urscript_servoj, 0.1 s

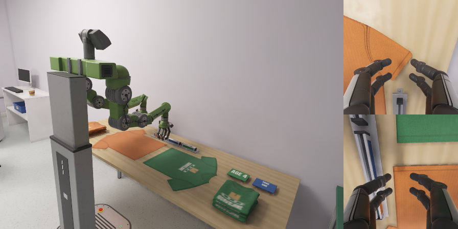R joints -4 2 65 33 136 126 -40, 564 -162 65, 0 0 -100, -100 1 0, 39, tips 18 -28 146, 18 28 147, -18 28 147, -18 -28 147. L joints -3 37 22 39 137 123 -41, 655 167 66, 0 0 -100, 100 -2 0, 40, tips 18 28 147, 18 -28 146, -18 -28 146, -18 28 146. Torso joints 707. Base. Camera -661 -1125 733, 77 57 -29, 60 -79 6
servoj([-0.0724, 0.0431, 1.1380, 0.5840, 2.3662, 2.2031, -0.6933]) # right
rq_move(175) # right
set_thumb([0.018, -0.028, 0.146]) # right
set_index([0.018, 0.028, 0.147]) # right
set_middle([-0.018, 0.028, 0.147]) # right
set_ring([-0.018, -0.028, 0.147]) # right
servoj([-0.0540, 0.6545, 0.3878, 0.6879, 2.3963, 2.1448, -0.7075]) # left
rq_move(173) # left
set_thumb([0.018, 0.028, 0.147]) # left
set_index([0.018, -0.028, 0.146]) # left
set_middle([-0.018, -0.028, 0.146]) # left
set_ring([-0.018, 0.028, 0.146]) # left
set_torso([0.707])
set_base([0.000, 0.000, 0.0000])

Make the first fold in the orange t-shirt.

servoj([-0.0738, 0.0455, 1.1289, 0.5855, 2.3713, 2.1947, -0.6866]) # right
rq_move(174) # right
set_thumb([0.018, -0.028, 0.147]) # right
servoj([-0.0543, 0.6554, 0.3828, 0.6876, 2.4004, 2.1379, -0.7034]) # left
rq_move(174) # left
set_index([0.018, -0.028, 0.147]) # left
set_middle([-0.018, -0.028, 0.147]) # left
set_ring([-0.018, 0.028, 0.147]) # left
set_base([0.000, 0.000, -0.0001])
